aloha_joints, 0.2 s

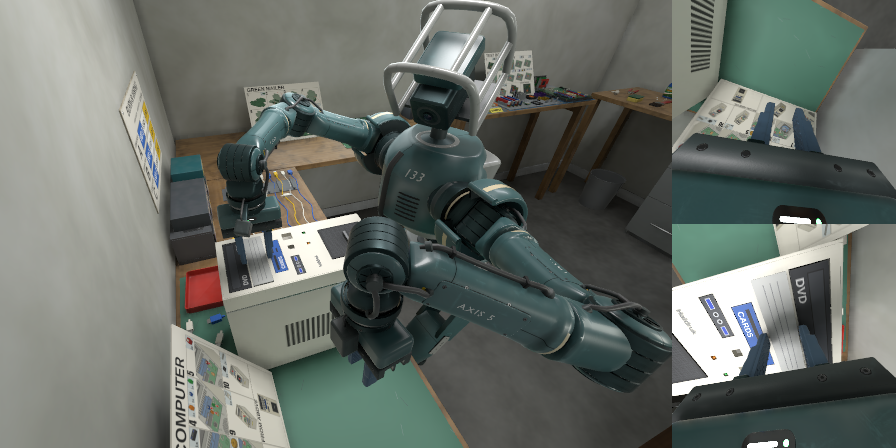R joints 115 -6 -102 57 -61 92 -28, 492 73 292, 0 0 -100, 100 -2 0, 42. L joints 127 70 -103 99 106 -110 38, 400 390 325, 0 0 -100, -14 99 0, 27. Torso joints 339. Base. Camera 534 601 759, -30 -74 -60, -93 37 2
[2.223, 1.230, -1.792, 1.733, 1.857, -1.926, 0.671, 0.24, 2.013, -0.097, -1.788, 1.003, -1.067, 1.601, -0.492, 0.38, 0.339, 0.000, 0.000, 0.000]

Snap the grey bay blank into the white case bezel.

[2.223, 1.229, -1.792, 1.732, 1.857, -1.925, 0.671, 0.24, 2.021, -0.104, -1.785, 0.989, -1.066, 1.616, -0.497, 0.13, 0.339, 0.000, 0.000, 0.000]
